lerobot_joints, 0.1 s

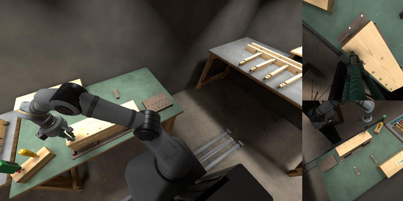R joints -14 -43 53 70 -19 68 -52, 469 424 170, 0 -1 -100, 100 1 0, 8. Torso joints 859. Base. Camera 7 132 867, 55 -30 -78, -48 -88 0
{"j1.pos": -13.7, "j2.pos": -42.8, "j3.pos": 53.0, "j4.pos": 69.6, "j5.pos": -18.7, "j6.pos": 67.9, "j7.pos": -52.5, "grip.pos": 7, "t1.pos": 858.9, "forward.pos": 0.0, "left.pos": 0.0, "turn_left.pos": 0.0}

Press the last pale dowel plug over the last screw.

{"j1.pos": -13.2, "j2.pos": -43.2, "j3.pos": 54.2, "j4.pos": 69.9, "j5.pos": -17.9, "j6.pos": 65.7, "j7.pos": -51.8, "grip.pos": 0, "t1.pos": 858.8, "forward.pos": 0.0, "left.pos": -0.1, "turn_left.pos": 0.0}
